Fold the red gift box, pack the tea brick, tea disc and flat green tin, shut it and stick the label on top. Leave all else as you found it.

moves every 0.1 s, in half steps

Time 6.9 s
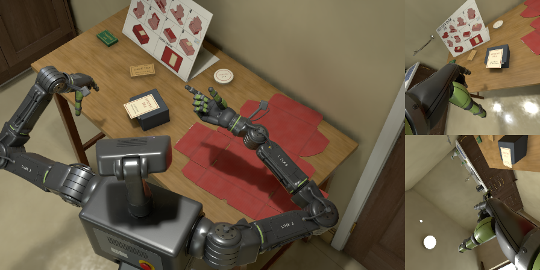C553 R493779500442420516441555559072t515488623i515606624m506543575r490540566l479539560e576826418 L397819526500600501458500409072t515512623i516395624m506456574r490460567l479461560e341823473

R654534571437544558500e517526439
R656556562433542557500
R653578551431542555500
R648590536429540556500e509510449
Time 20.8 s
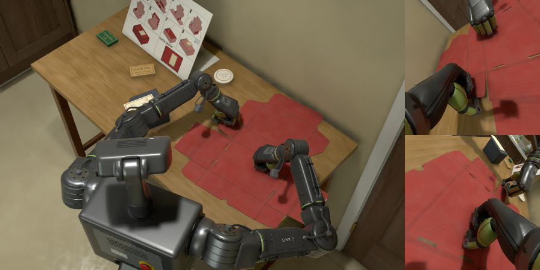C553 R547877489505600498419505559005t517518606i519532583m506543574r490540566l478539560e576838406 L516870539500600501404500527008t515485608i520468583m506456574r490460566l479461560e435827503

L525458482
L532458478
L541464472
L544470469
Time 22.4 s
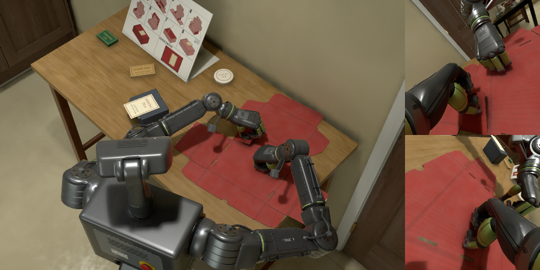C553 R548878489505600499419505559004t517519606i519532583m506543574r490540566l478539560e576838406 L542868520541590488413543524005t516483606i520468583m506456574r490460566l479461560e440841495

L499488504500500498500e494494508
L492462508502500510500
L489444513504500516500
L482442512505498519500
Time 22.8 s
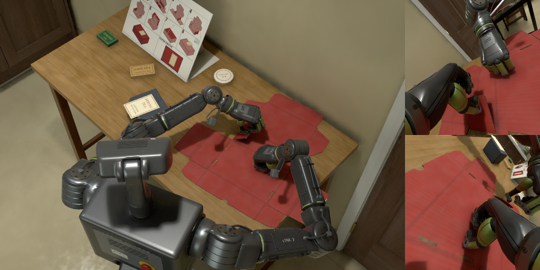C553 R548878489505600499419505559004t517519606i519532583m506543574r490540566l478539560e576838406 L540859521535593490410536525005t516483606i520468583m506456574r490460566l479461560e439836498

L470448497505492523500
L458460477503484524500
L448484454500476518500
L443506433497470513500
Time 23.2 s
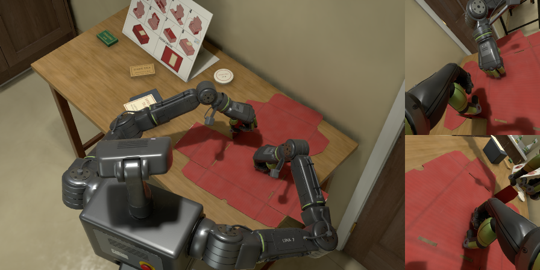C553 R548878489505600499419505559004t517519606i519532583m506543574r490540566l478539560e576838406 L530853514521598497403521512005t516483606i520468583m506456574r490460566l479461560e430832503

L447520422496468511500
L452522419496468511500
L458528417496468511500
L464532416496468511500
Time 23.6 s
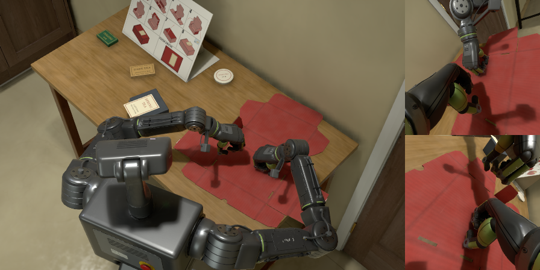C553 R547878489505600499419505559004t517518606i519532583m506543574r490540566l478539560e576838406 L520859496514599500402514488005t516483606i520468583m506456574r490460566l479461560e418838504

L467534417497466513500
L467536417497466513500e513522487
L465536420498468511500
L464534426498470511500
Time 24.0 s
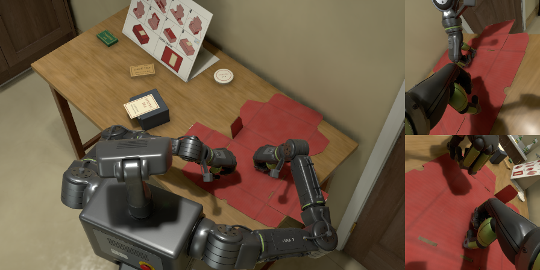C553 R547878489505600499419505559004t517518606i519532583m506543574r490540566l478539560e576838406 L512867477506600501407506463005t516483606i520468583m506456574r490460566l479461560e420844501

L462536433496472511500
L462534441498476511500
L475530465499486506500
L491526488499494502500
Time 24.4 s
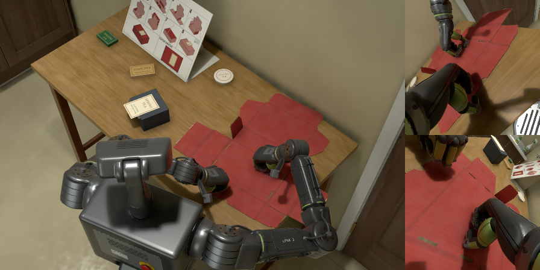C553 R547878489505600499419505559004t516519606i519532583m506543574r490540566l478539560e576838406 L505874466501600501414501450005t516483606i520468583m506456574r490460566l479461560e424850496

L498526500
L499524504
L499514504
hold
hold
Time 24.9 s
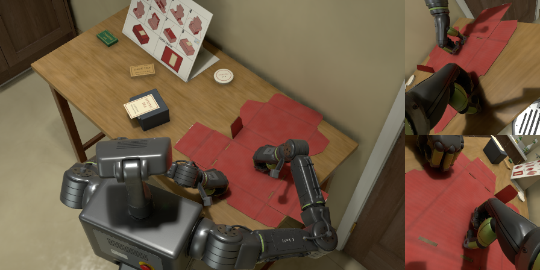C553 R547878489505600499419505559004t516519606i519532583m506543574r490540566l478539560e576838406 L505877466500600500414501449005t516482606i520468583m506456574r490460566l479461560e422852494

L505504513
L511502522
L512502524
L508502519
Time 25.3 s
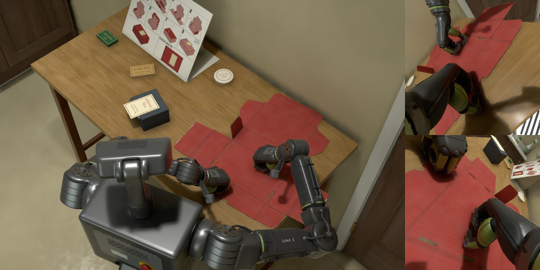C553 R547878489505600499419505559004t516519606i519532583m506543574r490540566l478539560e576838406 L506877469500600500414500449005t516482606i520468583m506456574r490460566l479461560e423852495

L505502513
L504500509
L502492508
L501486506
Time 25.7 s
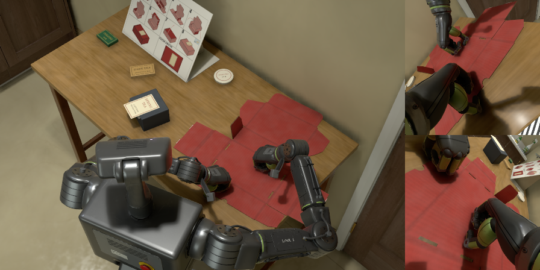C553 R547878489505600499419505559004t516519606i519532583m506543574r490540566l478539560e576838406 L507876470500600500414500449007t517484607i520468583m506456574r490460566l479461560e423851495

L495492497
L489500490
L493510496
L501514504
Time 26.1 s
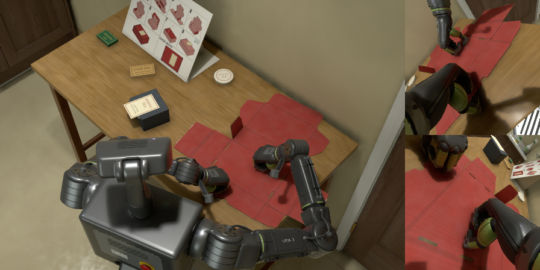C553 R547878489505600499419505559004t516519606i519532583m506543574r490540566l478539560e576838406 L506876468500600500414501449005t516483606i520468583m506456574r490460566l479461560e422852495

L504510509
L507504513e501492506
L507502513
L504500509
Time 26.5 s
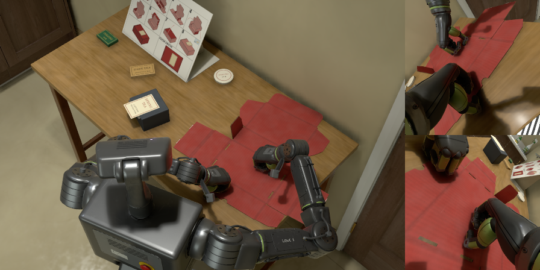C553 R547878489505600499419505559004t516519606i519532583m506543574r490540566l478539560e576838406 L507877469500600500414500450005t517483606i520468583m506456574r490460566l479461560e423851496

L502494508
L502486508
L502480508
L504476509
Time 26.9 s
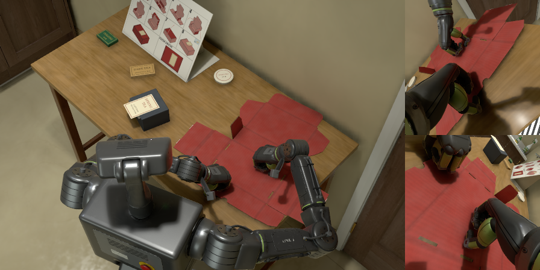C553 R547878489505600499419505559004t516519606i519532583m506543574r490540566l478539560e576838406 L507875470500600500414500449006t517484607i520468583m506456574r490460566l479461560e423850496

L507468513
L510462518
L516458523
L521454530
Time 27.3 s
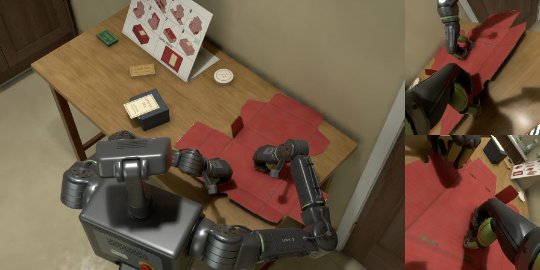C553 R547878489505600499419505559004t516519606i519532583m506543574r490540566l478539560e576838406 L509868472500600500414500450008t517485608i520468583m506456574r490460566l479461560e426846498

L527458535
L530464542
L534474548
L534484550
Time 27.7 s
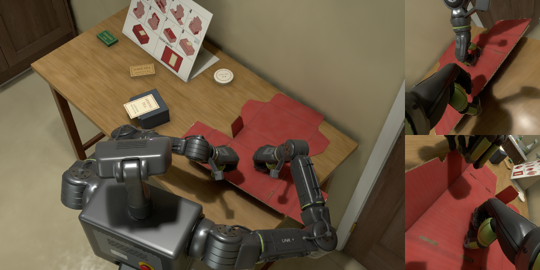C553 R547878489505600499419505559004t515519606i519532583m506543574r490540566l478539560e576838406 L514860480500600500414500450008t517485607i520468583m506456574r490460566l479461560e430841500

L528502543503500493500
L520516532509500486500
L517520531512500479500
L520516532515500474500
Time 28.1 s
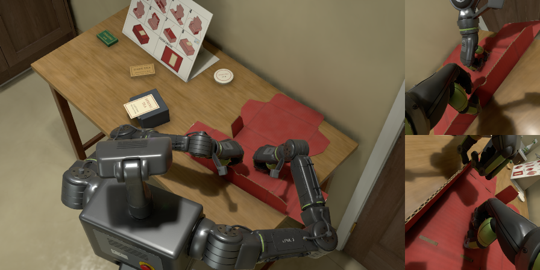C553 R547878489505600499419505559004t516519606i519532583m506543574r490540566l478539560e576838406 L519861487509599505414511450006t517484607i520468583m506456574r490460566l479461560e427843500

L520516534516500472500e464522496
L517518531516500472500
L512516524514500472500
L508514517515500474500
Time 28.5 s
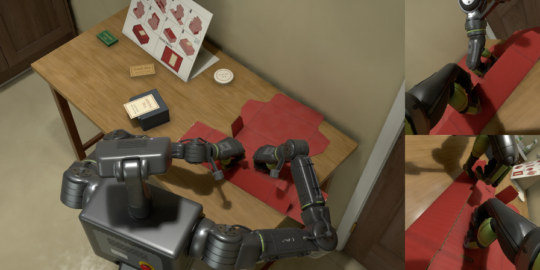C553 R547878489505600499419505559004t516519606i519532583m506543574r490540566l478539560e576838406 L524864492529594517419533453006t517483607i520468583m506456574r490460566l479461560e420848498

L508512515512500479500
L505510513507500486500
L499496504500500500500
L494478491493500514500
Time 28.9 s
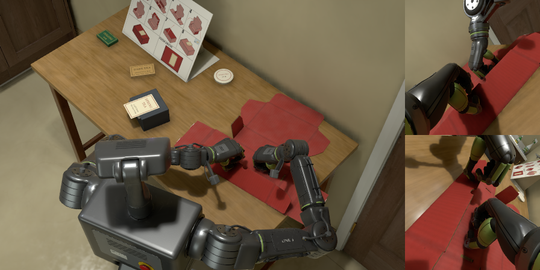C553 R547878489505600499419505559004t515519606i519532583m506543574r490540566l478539560e576838406 L524863493537590521422543455006t517483607i520468583m506456574r490460566l479461560e417851497

L484460475488500521500
R496530499 L468452468487502522500
R496514499 L441460495493512512500e465466527
R495496497 L418474529499522502500e402472529
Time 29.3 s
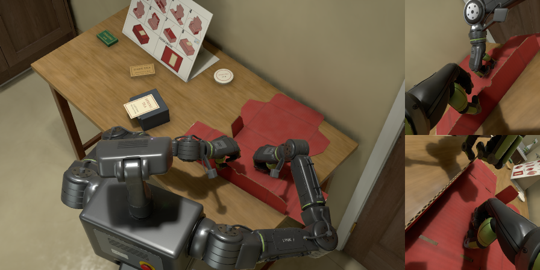C553 R547878489505600498419505558004t516519606i519532583m506543574r490540566l478539560e576838406 L516855488526596514416529455006t517483606i520468583m506456574r490460566l479461560e418844501

R489476490 L404478545500526498500e369474520
R484462477 L402480539501526496500e364472505
R472468451 L410498521501526494500e368476489
R461488429 L419518504501526494500e382484476
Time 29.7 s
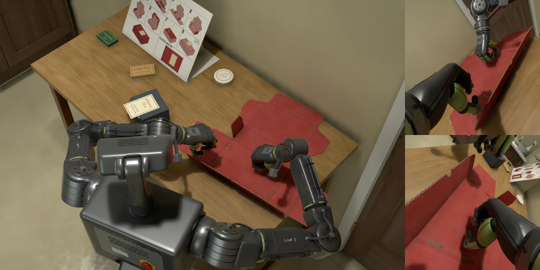C553 R544872484503600498419504558005t516517607i519532583m506543574r490540566l478539560e578836402 L497853497531595509409532472005t516483606i520468583m506456574r490460566l479461560e389838502

R458500424500500502500e516488435 L434536489501522496500
R461504431 L448542481500518498500
R478514458 L472530486500512498500
R493522487
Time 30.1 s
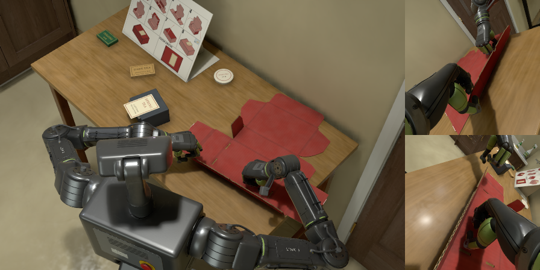C553 R536874470503600499419503558005t516517607i519532583m506543574r490540566l478539560e580834390 L486860494534594506407535485005t516483606i520468583m506456574r490460566l479461560e373838496

R500526498
R500526500
R498526500 L498498499
R498530499
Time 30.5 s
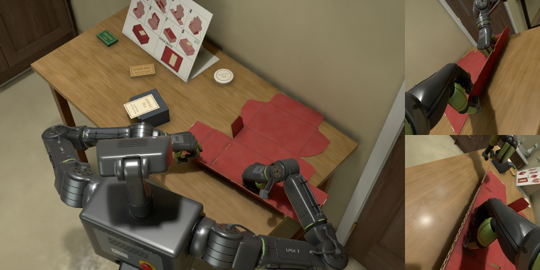C553 R537877471503600499419503559005t517518606i519532583m506543574r490540566l478539560e580835390 L486860493534594505407535485005t516483606i520468583m506456574r490460566l479461560e373838496

R498532499
hold
hold
hold
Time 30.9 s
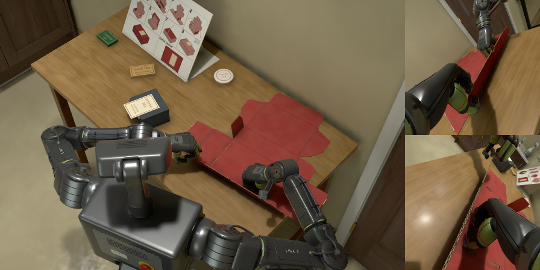C553 R537878470505600499419504559004t516519606i519532583m506543574r490540566l478539560e580835390 L485860493534594506407535485005t516483606i520468583m506456574r490460566l479461560e373838496

hold
L503502505
L504504507
L504504507
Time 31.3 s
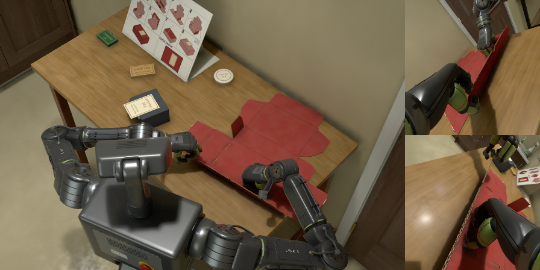C553 R537878470505600499419505559004t516519606i519532583m506543574r490540566l478539560e580835390 L486861494534594506407535485005t516483606i520468583m506456574r490460566l479461560e373838496

hold
hold
L506516515
L513528528500502502500
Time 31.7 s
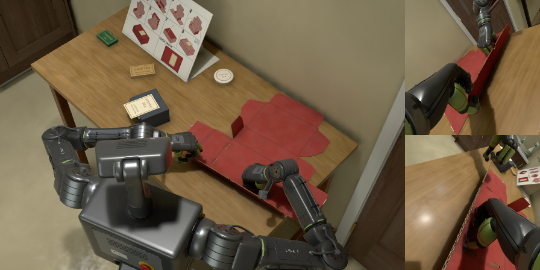C553 R537878470505600499419505559004t516519606i519532583m506543574r490540566l478539560e580835390 L486862495534594506407535485005t516483606i520468583m506456574r490460566l479461560e373838496

L520520534499504502500
L525504537499502504500
L528502543499500506500i500499505
L530502542497500507500i500499507
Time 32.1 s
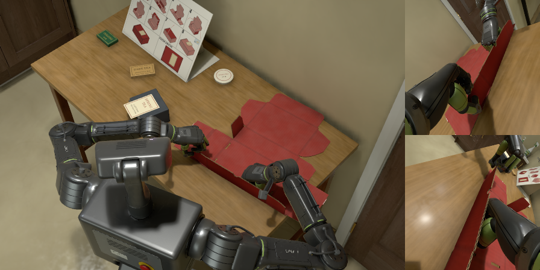C553 R537878470505600499419505559004t516519606i519532583m506543574r490540566l478539560e580836390 L492862503532595505406532487005t516483606i520469581m506456574r490460566l479461560e379837499

L533506537496500511500i500498508
L538508532498498517500i500497508
L545512525499498521500
L547516516497500523500i500497504
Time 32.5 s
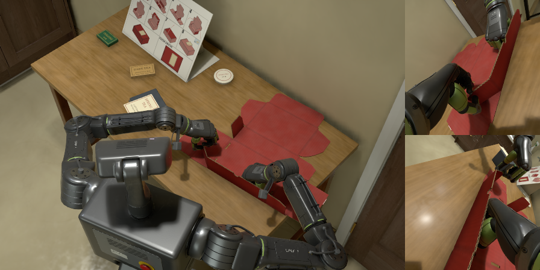C553 R537878471504600498419505559004t517519606i519532583m506543574r490540566l478539560e580836390 L500863508519598503403520486006t516483606i519468587m506456574r490460566l479461560e391835504

L548512503496500526500i500499498
L548510493496500528500i500500495
L545502481498500525500i500501493
L539498474498500525500i500502496
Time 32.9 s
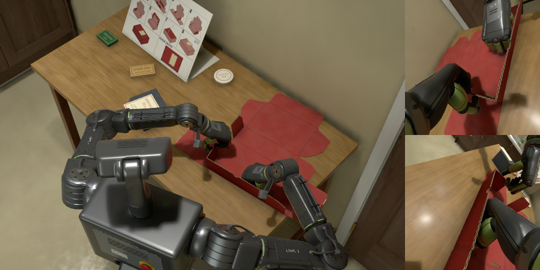C553 R537878470505600499419505559004t517519606i519532583m506543574r490540566l478539560e580836390 L509864505500600500401500486006t516483606i519468581m506456574r490460566l479461560e409831507

L534498468497500523500i500501500
L529500465497500523500i500500502
L526508463497500521500i500500503
L524512464498500519500i500500505
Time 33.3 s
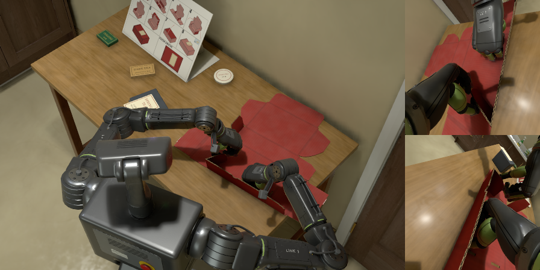C553 R537878470505600499419505559004t517519606i519532583m506543574r490540566l478539560e580835390 L515865497483598498402483486006t512483607i519469582m506456574r490460566l479461560e424827507

L515512466498500511500i500500505
L506512472i500500504
L500510475i500500499e506500499
L501506479i500500497
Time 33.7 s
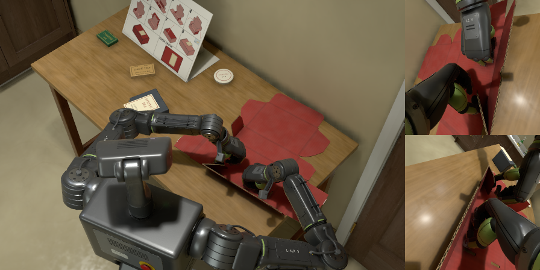C553 R537878470505600499419505559004t517519606i519532583m506543574r490540566l478539560e580836390 L516867490480598498403480486005t516483606i519469586m506456574r490460566l479461560e429827505

L500498508
L494488536499500496500i500500498
L486472544500498492500
L478458538502500489500
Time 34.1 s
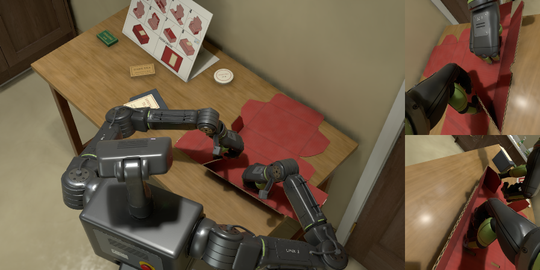C553 R537878470505600499419505559004t517519606i519532583m506543574r490540566l478539560e580836390 L515864495483598498403483486005t516483606i519469583m506456574r490460566l479461560e426826506

L469446534501502487500
L462444538503504485500
L449468555505512487500
L438494570504520493500
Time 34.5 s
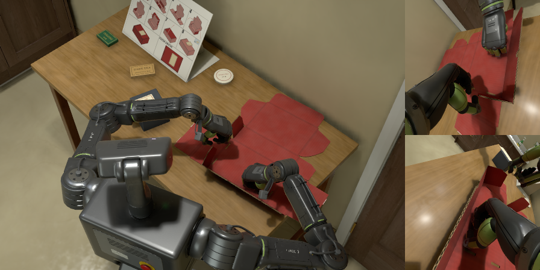C553 R537878470505600499419504559004t517519606i519532583m506543574r490540566l478539560e580836390 L505854506493600502401494492005t516483606i519469583m506456574r490460566l479461560e414823509

L432508579505524495500
L435510581505524495500
L434514579507522494500
L435520573507524496500
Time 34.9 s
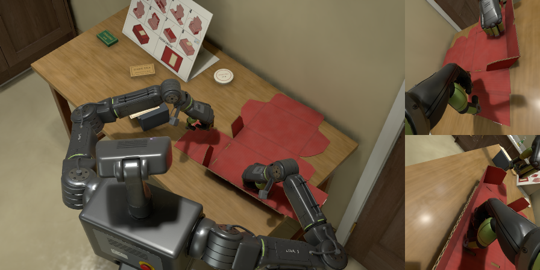C553 R537878470505600499419505559004t517519606i519532583m506543574r490540566l478539560e580836390 L490856523498600508400498510005t516483606i519469583m506456574r490460566l479461560e399825509

L437538556507524496500
L443556536507522496500
L451570518505520497500e453524482
L460572505503518497500
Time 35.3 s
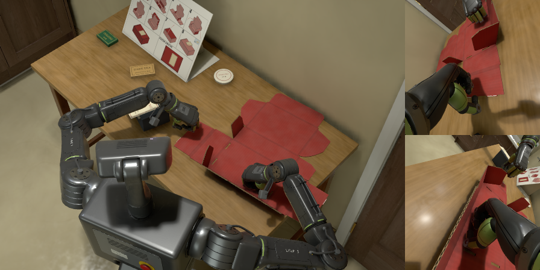C553 R537878470505600499419505559004t517519606i519532583m506543574r490540566l478539560e580836390 L479869529503599513403500526005t516483606i519469583m506456574r490460566l479461560e388830505

L477556499503510497500
L492538500
L499528502
L500524502
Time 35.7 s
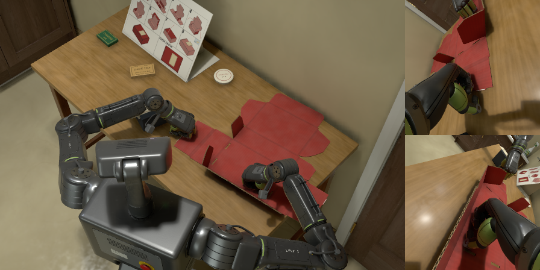C553 R537878470505600499419505559004t517519606i519532583m506543574r490540566l478539560e580836390 L476877529504599514404500528005t516483606i519469583m506456574r490460566l479461560e384834503

L502514501
hold
L500512502498502500500
hold
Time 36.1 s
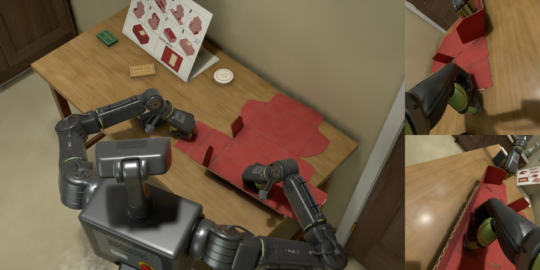C553 R537878470505600499419505559004t516519606i519532583m506543574r490540566l478539560e580836390 L476877529504599514404500529005t516482606i519469583m506456574r490460566l479461560e384834503

L502512501
hold
L511508495
L518506488
L520506487
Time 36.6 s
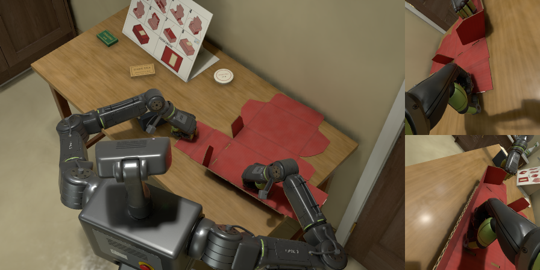C553 R537878470505600499419505559004t516519606i519532583m506543574r490540566l478539560e580836390 L478877528504599514404500529005t515482606i519469583m506456574r490460566l479461560e386834503

L514506491
L511504493
L509502494
L509498496
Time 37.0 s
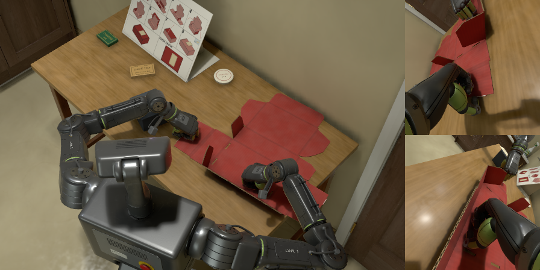C553 R537877471505600499419505559004t517518606i519532583m506543574r490540566l478539560e580836390 L479877527504599514404500529007t515484607i519469583m506456574r490460566l479461560e386834503

L506492499
L499494502
L492502508
L494510508
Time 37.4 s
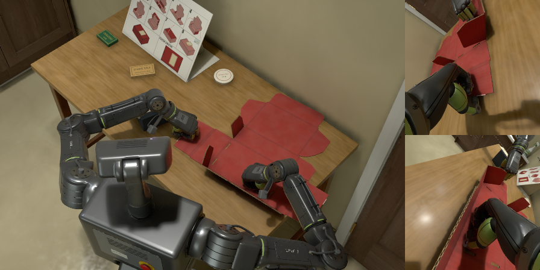C553 R537878470505600499419505559004t517519606i519532583m506543574r490540566l478539560e580836390 L478876527504599513404500529006t516483607i519469583m506456574r490460566l479461560e386834503

L501510504
L507506496
L511506493
L511504495
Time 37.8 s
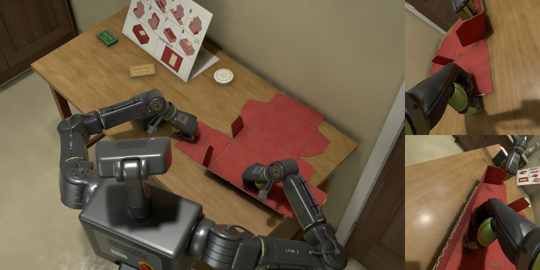C553 R537878470505600499419505559004t516519606i519532583m506543574r490540566l478539560e580836390 L479877527504599514404500529006t515483607i519469583m506456574r490460566l479461560e386834503

L509502496
L509496496
L511490493
L511480493
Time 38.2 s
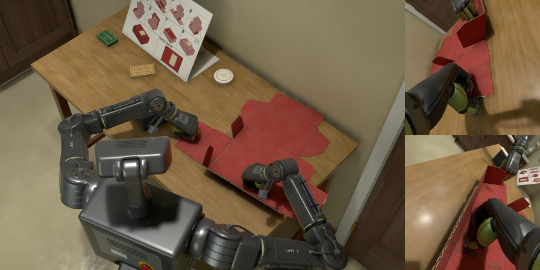C553 R537877471505600499419505559004t517518606i519532583m506543574r490540566l478539560e580836390 L479876527504599514404500529008t515485608i519469583m506456574r490460566l479461560e386834504

L511472493
L513464493
L516456490
L522450487
